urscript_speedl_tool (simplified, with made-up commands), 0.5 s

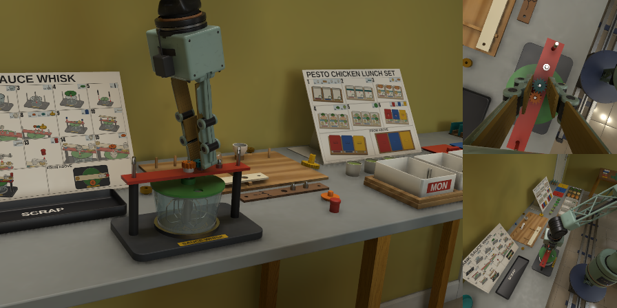R -43 276 954, 17 97 16, 67 0 -74, 30. Base. Camera 1303, 2 28 96, 100 -6 0

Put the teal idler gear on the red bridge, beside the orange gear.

speedl(in_tool([0.000, 0.001, 0.001, 0.00, 0.00, 0.00]), a=5)
rq_move(190)
set_base([0.000, 0.000, 0.000])
